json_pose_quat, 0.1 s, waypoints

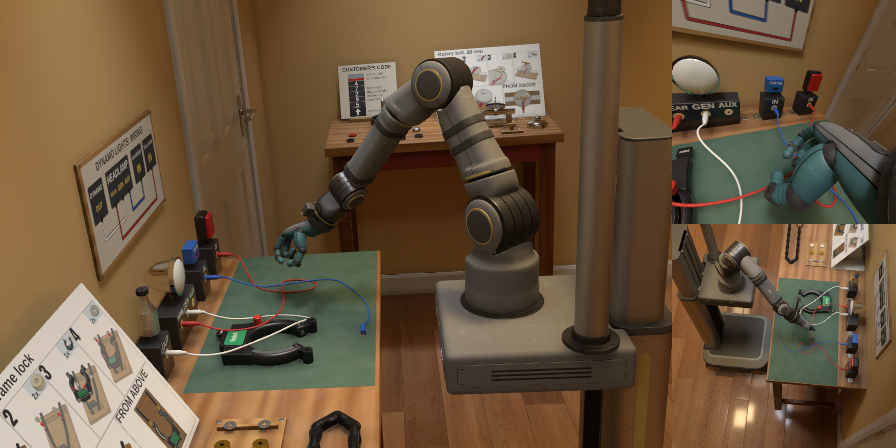R 485 -198 94, 34 41 -85, 70 -72 -6, 10, tips 15 23 91, 14 56 92, 5 37 62. Base. Camera 231 1264 738, 9 -93 -35, -99 -6 -8
{"arm": {"position": [0.485, -0.198, 0.094], "rotation": [0.131, -0.894, -0.354, -0.242], "gripper": 0.010, "thumb": [0.015, 0.023, 0.091], "index": [0.014, 0.056, 0.092], "middle": [0.005, 0.037, 0.062]}, "base": [0.000, 0.000, 0.000]}

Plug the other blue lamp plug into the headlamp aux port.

{"arm": {"position": [0.393, -0.147, 0.085], "rotation": [0.185, -0.773, -0.564, -0.223], "index": [0.014, 0.056, 0.091]}, "base": [0.000, 0.001, 0.000]}
